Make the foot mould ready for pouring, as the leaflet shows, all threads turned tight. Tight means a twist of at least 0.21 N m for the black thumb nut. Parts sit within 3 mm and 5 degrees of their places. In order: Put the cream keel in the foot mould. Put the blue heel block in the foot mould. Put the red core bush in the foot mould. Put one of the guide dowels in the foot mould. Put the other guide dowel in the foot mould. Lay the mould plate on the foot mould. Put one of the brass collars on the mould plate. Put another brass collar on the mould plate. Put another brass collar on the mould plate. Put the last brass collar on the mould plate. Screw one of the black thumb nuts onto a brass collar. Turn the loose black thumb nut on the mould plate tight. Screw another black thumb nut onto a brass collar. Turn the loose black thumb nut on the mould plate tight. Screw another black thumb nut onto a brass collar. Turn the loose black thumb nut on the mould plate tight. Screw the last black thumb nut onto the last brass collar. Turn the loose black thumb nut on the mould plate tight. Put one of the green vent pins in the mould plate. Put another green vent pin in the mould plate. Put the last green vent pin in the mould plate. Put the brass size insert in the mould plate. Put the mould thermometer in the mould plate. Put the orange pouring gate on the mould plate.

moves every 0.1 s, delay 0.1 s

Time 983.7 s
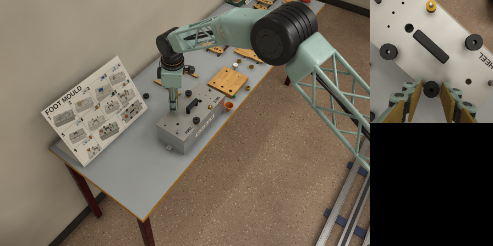C551 R491760481500600500502500400039e561614408

R500500500500457500500
R500500500500457500500
R500500500500458500500
R500500500500458500500
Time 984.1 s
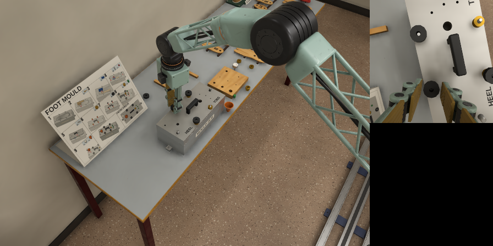C551 R491760481500600500560500420039e561614408

R500500500500457500500
R500500500500457500500
R500500500500457500500
R500500500500458500500
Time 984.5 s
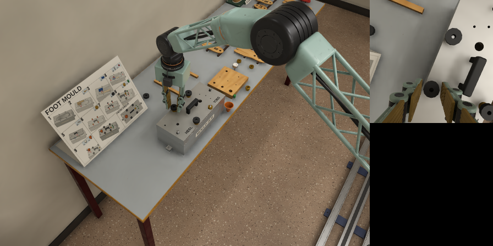C551 R491760481500600500595500468039e561614408

R500500500500458500500
R500500500500457500500
R500500500500457500500
R500500500500457500500
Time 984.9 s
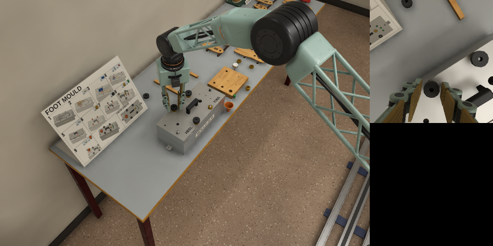C551 R491760481500600500596500529039e561614408

R500500500500457500500
R500500500500457500500
R500500500500458500500
R500500500500458500500
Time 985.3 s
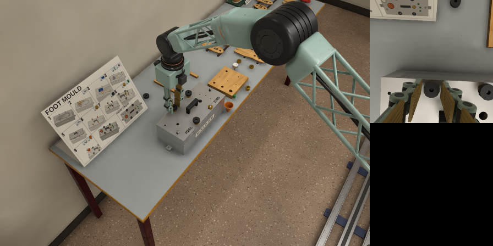C551 R491760481500600500562500579039e561614408

R500500500500457500500
R500500500500457500500
R500500500500457500500
R500500500500457500500
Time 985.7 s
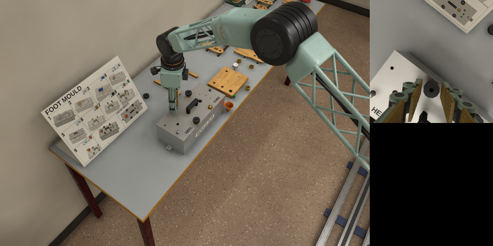C551 R491760481500600500505500600039e561614408

R500500500500458500500
R500500500500458500500
R500500500500457500500
R500500500500457500500
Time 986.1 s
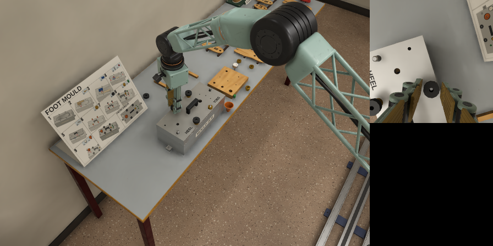C551 R491760481500600500447500585039e561615408

R500500500500457500500
R500500500500458500500
R500500500500458500500
R500500500500457500500
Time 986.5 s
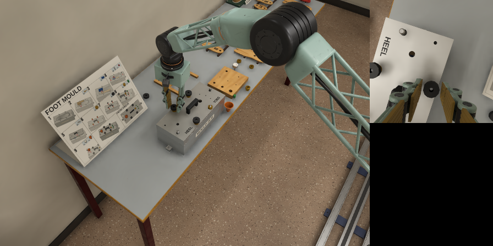C551 R491760481500600500408501539039e560615408

R500500500500457500500
R500500500500458500500
R500500500500461500500
R500500500500466501500
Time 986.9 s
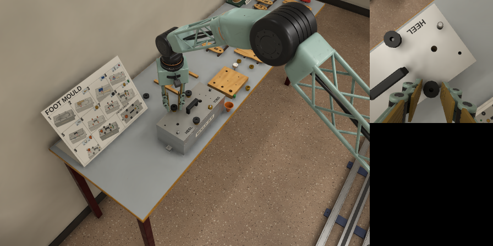C551 R491760481501600500402501479039e560615408

R500500500500479501500
R501500500500492500500
R500500500
hold
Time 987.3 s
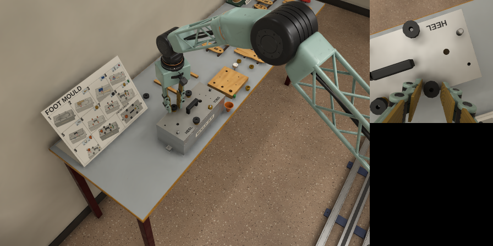C551 R492760481500600500411500455039e561614408

R500500500500500500481
hold
hold
hold
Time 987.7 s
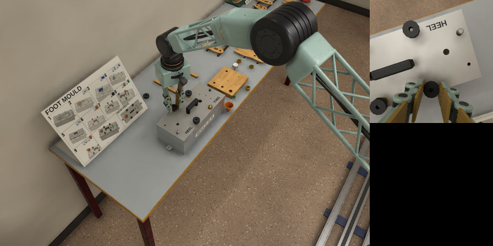C551 R491760481500600500411500455030e561614408

R500500500500503500500
R500500500500516500500
R500500500500532500500
R500500500500541500500
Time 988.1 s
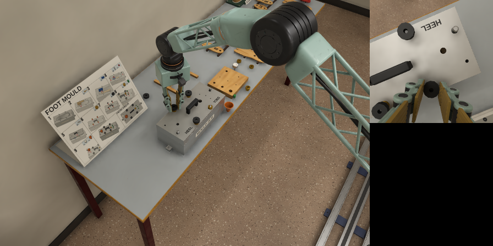C551 R491760481500600500405500469030e560614408

R500500500500543500500
R500500500500543500500
R500500500500543500500
R500500500500544500500
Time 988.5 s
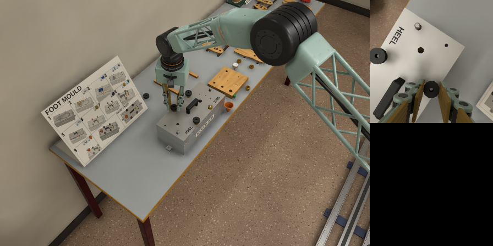C551 R491760481500600500404500529030e560615408

R500500500500544500500
R500500500500544500500
R500500500500544500500
R500500500500544500500
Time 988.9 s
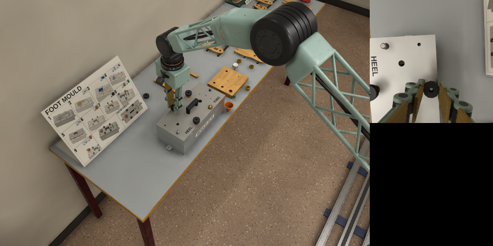C551 R491760481500600500440500580030e560615408

R500500500500544500500
R500500500500543500500
R500500500500543500500
R500500500500544500500
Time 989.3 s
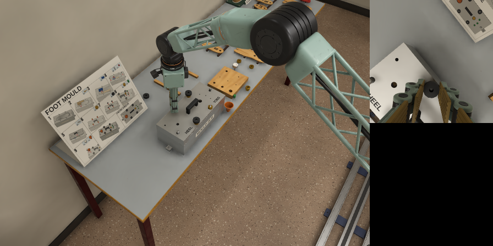C551 R491760481500600500498500600030e561615408

R500500500500544500500
R500500500500544500500
R500500500500544500500
R500500500500544500500
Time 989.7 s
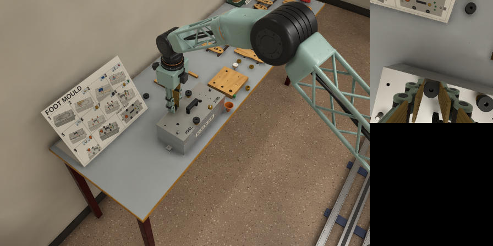C551 R491761481500600500557500582030e561615408

R500500500500543500500
R500500500500543500500
R500500500500544500500
R500500500500544500500
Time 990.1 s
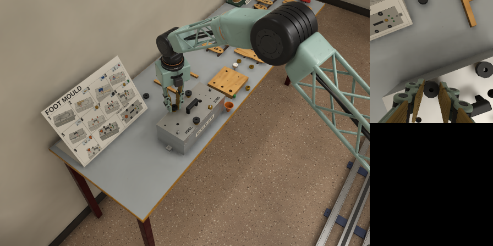C551 R491761481500600500594500534030e561614408

R500500500500544500500
R500500500500541500500
R500500500500533500500
R500500500500525500500
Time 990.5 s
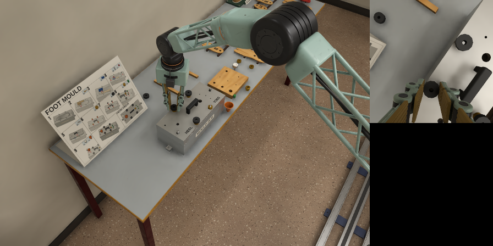C551 R492761481500600500597500476030e561614408

R500500500500518500500
R500500500500513500500
hold
hold
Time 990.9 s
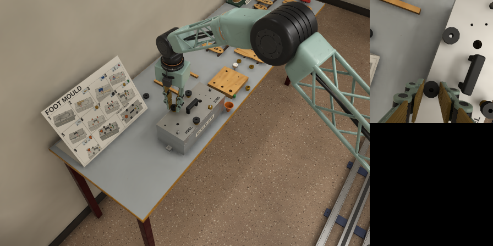C551 R491761481500600500590500456030e560614408

R500499500500502500510
R500499500500502500509
hold
hold
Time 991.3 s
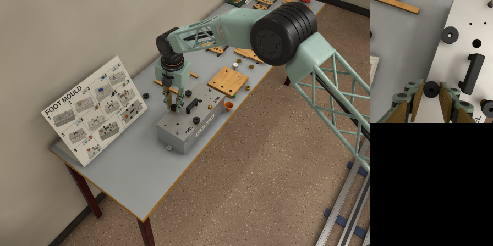C551 R491761481500600500589500455039e561614408

R500500500
hold
hold
hold
R500488500
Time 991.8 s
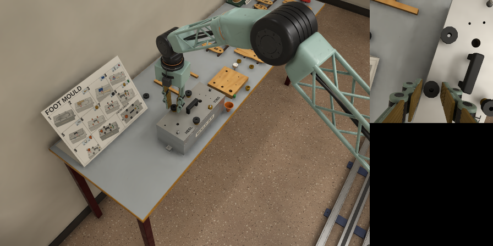C551 R491761481500600500589500454039e561614408

R499476501500499500500
R497470505501494499500
R493477510503487498500
R488489516504483498500
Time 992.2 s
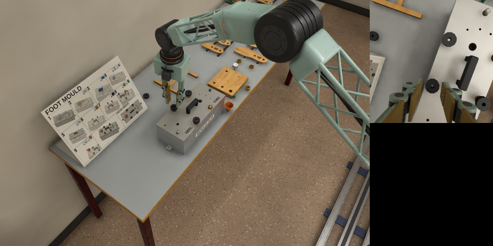C551 R491752483500600501591500459039e562611406

R487498519505481498500
R485507522506480499500
R485511521506480499500
R486511520506480500500
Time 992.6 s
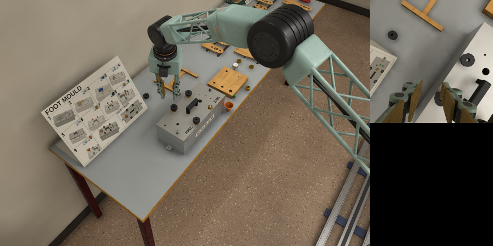C551 R485751490502600508599500485039e559616407

R486512520507480500500
R486513520507480501500
R486513520507480502500
R487514520506480502500
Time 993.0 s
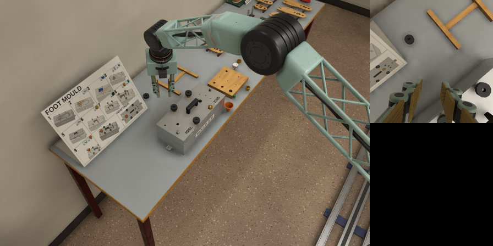C551 R479756498499599515599499514039e556623408

R487514519506481502500
R486513520506481503500
R486513520506480504500
R487513520506480504500
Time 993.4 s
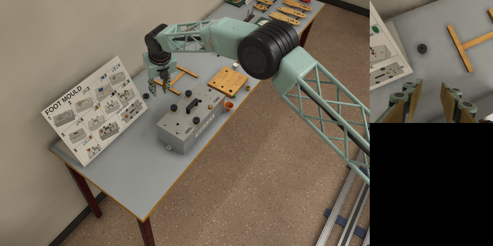C551 R474761506492598520592499540039e555629411

R486514519506480504500
R486513519506480505500
R487514520505480505500
R487515520505480505500
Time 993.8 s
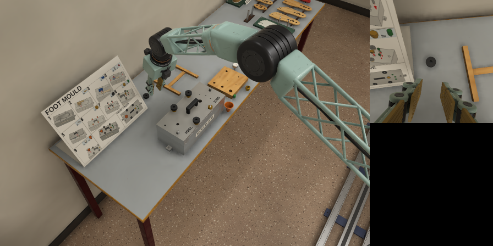C551 R468767514481595523576499564039e556635415

R487514519504480506500
R487515518504480506500
R488516519504480506500
R489519516503480507500
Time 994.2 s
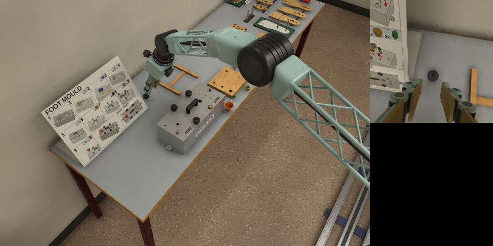C551 R463772521470593521555499583039e558645421

R490521513503482507500
R493523510502488506500
R496522505501494504500
R499514501
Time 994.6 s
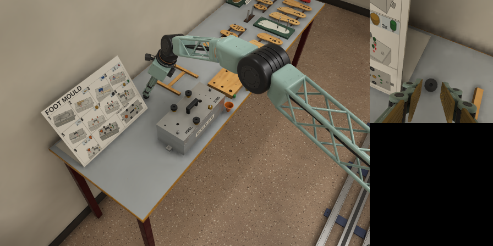C551 R460781526461591515536500593039e561659427

R500505500
hold
R500501500500500500500
hold
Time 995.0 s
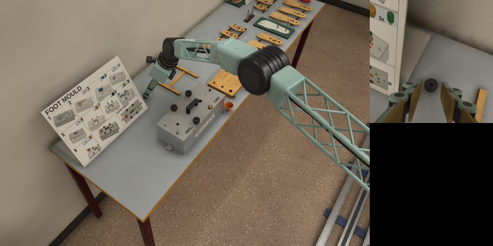C551 R460783526459590515536500593039e562661427

hold
R499503500
R497506501
R495510502
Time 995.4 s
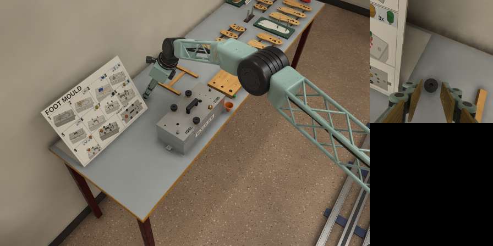C551 R459784526459590515536500593039e561662427

R494513502
R494511502
R495509502
R497506501
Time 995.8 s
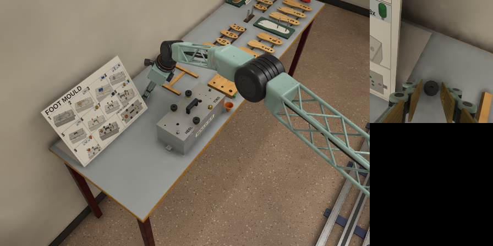C551 R457788527459590515536500593039e560670428

R498504501
hold
R499502500
hold
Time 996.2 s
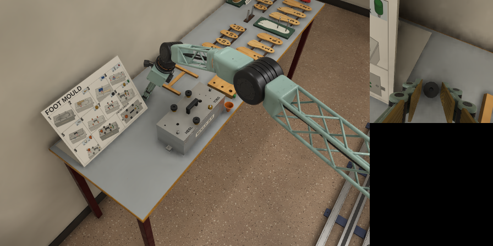C551 R456790527459590515536500593039e560672428

R500501500500500500481
hold
hold
hold
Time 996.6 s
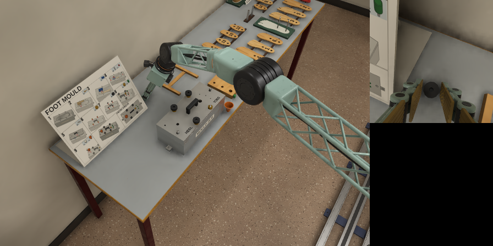C551 R456790527459590515536500593032e560673428

hold
hold
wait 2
R500489500
R500476500
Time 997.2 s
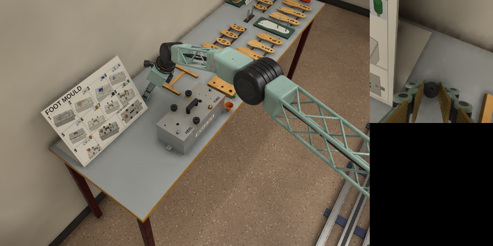C551 R456790527459590515536500593030e560673428

R502460499500498500500
R506454497500496499500
R514453492499491499500
R523454487499486499500
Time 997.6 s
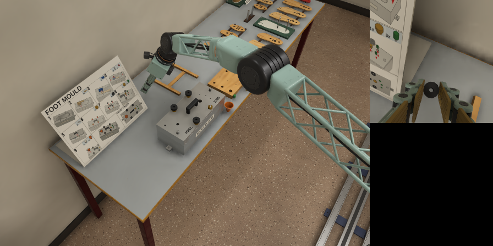C551 R458775526458590515532499595030e561660427

R533462482498483499500
R540470478498482499500
R544479476498482499500
R547483475498482499500
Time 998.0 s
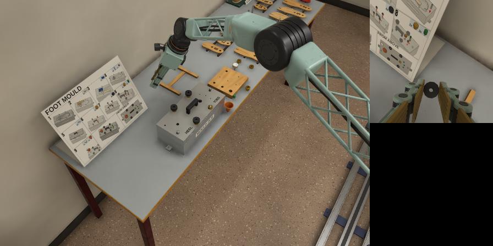C551 R471760519456589507511498599030e570637427

R548486474497482498500
R548486474497481498500
R547486474497481498500
R547487474497482498500
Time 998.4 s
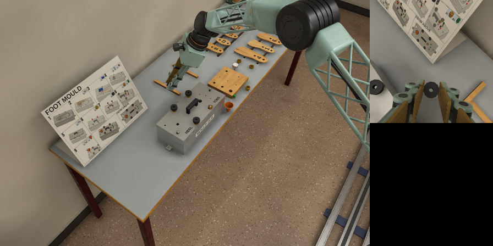C551 R491754509456589496486497599030e581619426

R548487474498482498500
R547486475498482498500
R547486475498481498500
R547487475497481498500
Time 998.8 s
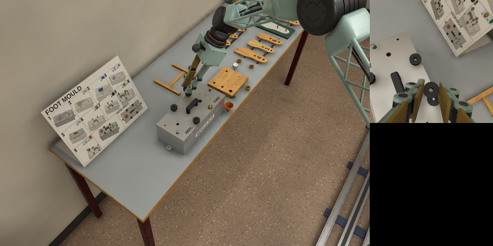C551 R510748498458590486463497593030e591607425

R548492474497482498500
R547498475498482498500
R538513480498485499500
R526525487498489498500
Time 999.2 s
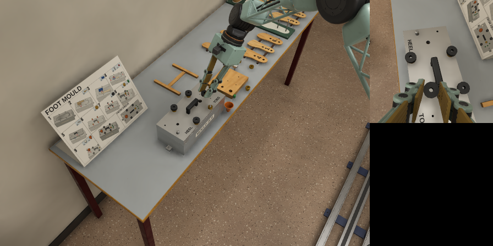C551 R529745488463590476442498582030e600598424

R513530493498493498500
R504525497
R501514500
hold
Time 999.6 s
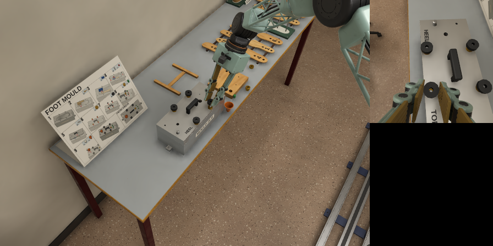C551 R534756486467590471436501576030e601603428

hold
R500500500
hold
R500502500
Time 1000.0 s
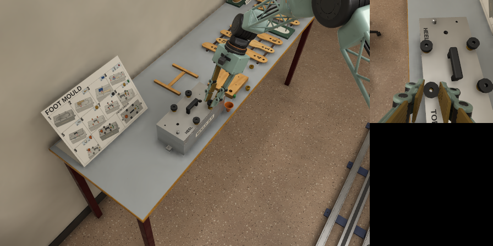C551 R534756486467590472436500577030e600603428

R500504500
R500505500
R500504500
R500504500
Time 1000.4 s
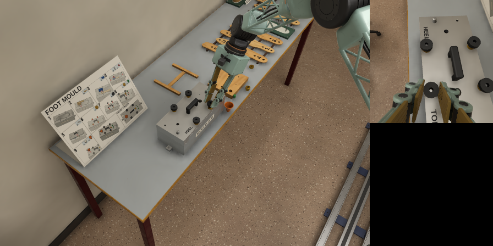C551 R534758486467590472436500577030e600604429

R500504500
hold
hold
R500502500500504500500
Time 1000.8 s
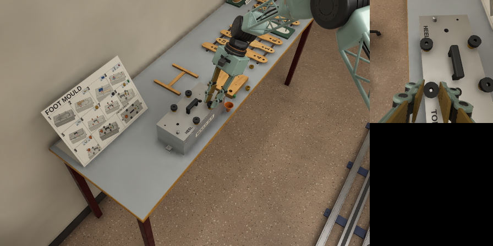C551 R534758486467590472436500577030e600605429

R501502499500509500500
R501502499500514500500
R501502499500517500500
R500502499500518499500
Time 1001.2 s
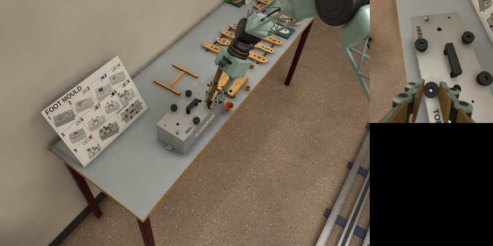C551 R534758486463590476445499584030e602602428

R500502499499518499500
R500501499499518498500
R500501499499519499500
R500501499499518499500
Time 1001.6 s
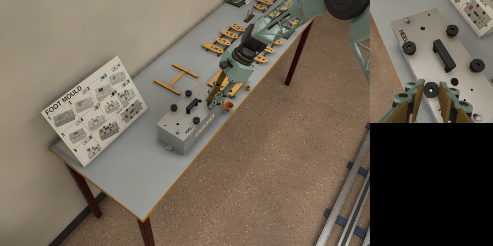C551 R534758485457590489473498596030e603595424

R500501499498518499500
R499501499498518499500
R499501499498518499500
R500501499498514499500
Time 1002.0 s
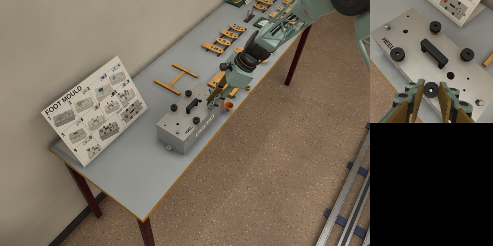C551 R534758485455589502500498600030e603590420

R500501499498510499510
R500501500498506499509
hold
R500500500
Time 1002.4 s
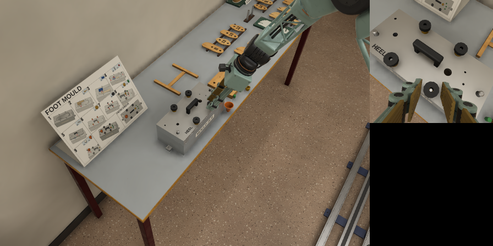C551 R534759484457590507514499599039e602587417

hold
hold
R499500500499497496500
R498500500499494491500
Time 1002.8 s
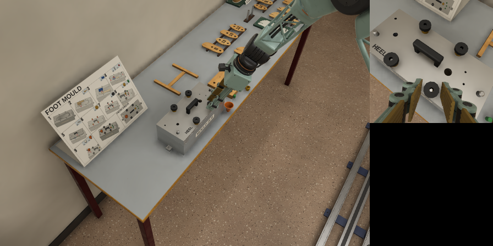C551 R534759484457590506513500599039e602587417

R497500500499493487500
R498500500499492485500
R498500501499492484500
R498501501500491483500
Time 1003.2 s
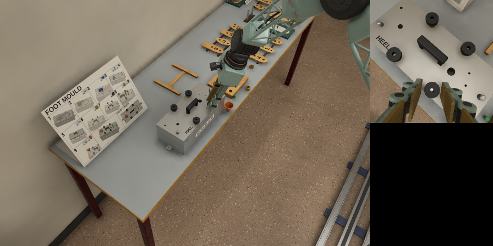C551 R533759485473596500503500600039e597589416

R498501500501491482500
R498501500502491482500
R498501500502485486500
R499500500502472492500
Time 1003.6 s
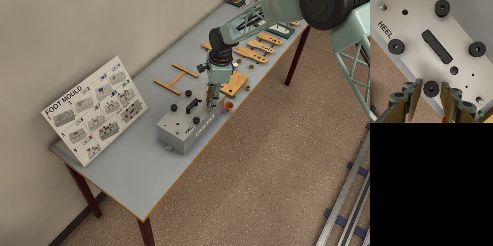C551 R533759485496600499489501599039e587594414

R500500500502461497500
R500500499501457499500
R499500499500456500500
R500500500500456500500
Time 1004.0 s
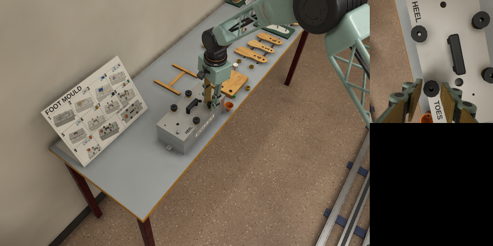C551 R532759485500600500440500580039e583596413

R500501500500457500500
R500500499500457500500
R500499500500457500500
R500500500500457500500
